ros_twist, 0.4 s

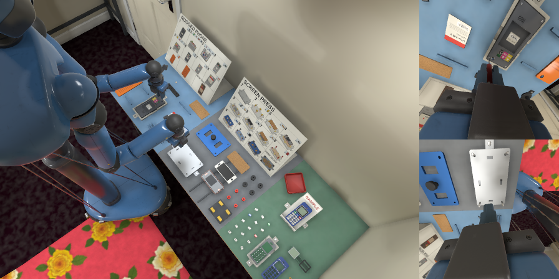R 367 -271 135, 0 0 -100, -99 -15 0, 0. L 461 41 96, 0 0 -100, -32 95 0, 14. Base. Camera 151 -775 1407, 25 31 -92, 79 -62 0

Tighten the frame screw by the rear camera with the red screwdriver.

right_twist: {linear: {x: 0.000, y: 0.000, z: 0.000}, angular: {x: 0.00, y: 0.00, z: 0.00}}
right_gripper: {position: 0.000}
left_twist: {linear: {x: 0.004, y: -0.002, z: 0.014}, angular: {x: 0.01, y: 0.00, z: 1.06}}
left_gripper: {position: 0.000}
cmd_vel: {linear: {x: 0.000, y: 0.000}, angular: {z: 0.000}}
